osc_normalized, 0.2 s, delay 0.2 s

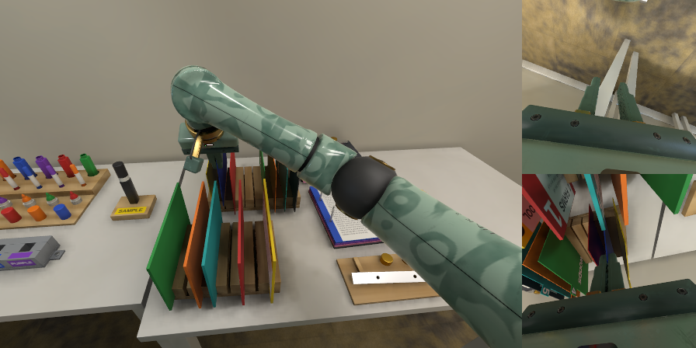R 628 -12 1032, 41 -7 -91, 14 99 -1, 1. L 294 149 662, 19 -22 -96, 8 97 -21, 28. Base. Head -12 37. Camera 171 -18 1337, 78 -17 -61, -21 -98 0

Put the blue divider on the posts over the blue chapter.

[-0.030, -0.096, 0.261, 0.188, -0.002, 0.007, 1.00, 0.000, 0.000, 0.000, 0.000, 0.000, 0.000, 0.48, 0.000, 0.000, 0.000, 0.000, 0.000]
